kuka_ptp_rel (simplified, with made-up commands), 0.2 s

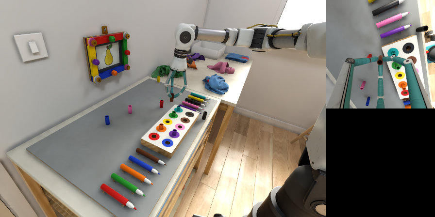R joints 66 60 -68 94 -105 88 81, 534 -309 111, 5 0 -100, -65 76 -4, 13, tips 0 -14 198, 10 6 198, -11 6 198. Torso joints 368. Base. Camera 234 390 529, 37 -75 -56, -86 -50 9

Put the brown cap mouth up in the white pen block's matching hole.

PTP_REL {A1 0.07, A2 1.37, A3 -1.45, A4 8.26, A5 -0.22, A6 0.58, A7 5.55}
GRIP(0.6)
SET_torso({t1 -0.9})
